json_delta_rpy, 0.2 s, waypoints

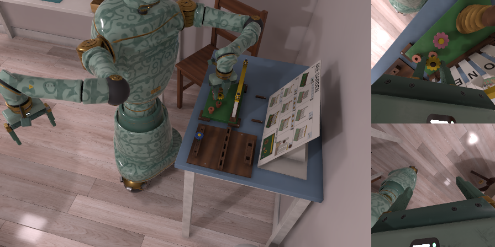R 242 -566 227, 0 0 -100, 0 -100 0, 110. L 436 146 84, 0 0 -100, 36 93 0, 33. Base. Camera 1044 -649 1038, -47 45 -76, 67 74 3

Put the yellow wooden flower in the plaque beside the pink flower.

{"right": {"position": {"x": 0.1, "y": 0.0, "z": 0.0}}, "left": {"position": {"x": -0.5, "y": 0.1, "z": -3.5}, "rotation": {"roll": 0.0, "pitch": -0.1, "yaw": 0.0}, "grip": 0.21}, "base": {"forward": 0.1, "left": 0.0, "turn_left": 0.0}}
